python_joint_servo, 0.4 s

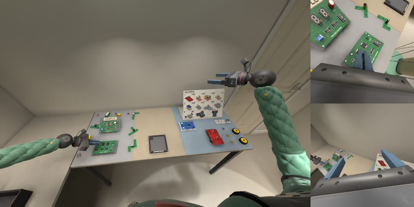R joints 8 47 20 126 -99 66 -14, 675 -432 532, 74 58 -34, 61 -79 -1, 110. L joints 55 77 -97 110 -63 23 -70, 581 389 83, 25 -64 -72, -93 -37 0, 5. Torso joints 925. Base. Camera 143 -8 841, 74 -8 -67, -11 -99 0
right.servo_j([0.132, 0.820, 0.343, 2.196, -1.722, 1.151, -0.243])
right.gripper.move(0.110)
left.servo_j([0.964, 1.347, -1.688, 1.922, -1.097, 0.410, -1.219])
left.gripper.move(0.005)
torso.move(0.925)
base.move(0.000, 0.000, 0.000)

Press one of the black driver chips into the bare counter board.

right.servo_j([0.131, 0.820, 0.344, 2.197, -1.721, 1.151, -0.243])
left.servo_j([1.023, 1.297, -1.725, 1.917, -1.294, 0.619, -1.217])
left.gripper.move(0.000)
